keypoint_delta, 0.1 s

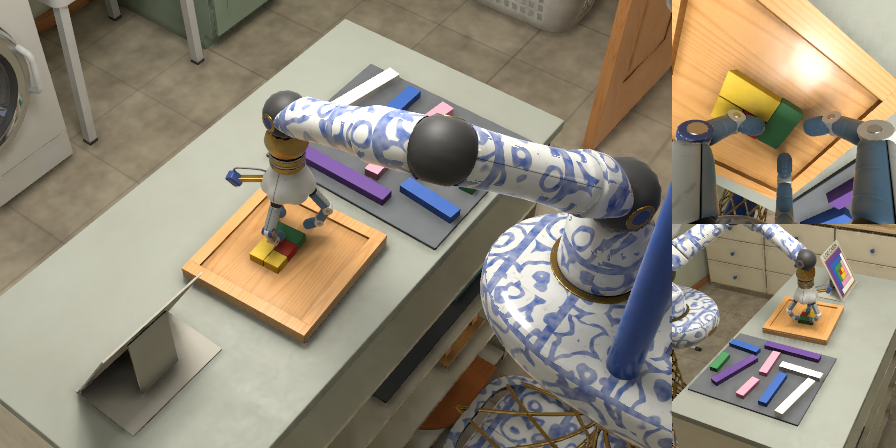R -92 1270 1108, -2 100 -6, 50 6 86, 46, tips 0 -31 133, 27 16 132, -26 16 132. Base. Camera 1315, -1 75 66, 100 1 0

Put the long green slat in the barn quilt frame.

R479490504547498489506499495t500499500i500500500m500500500
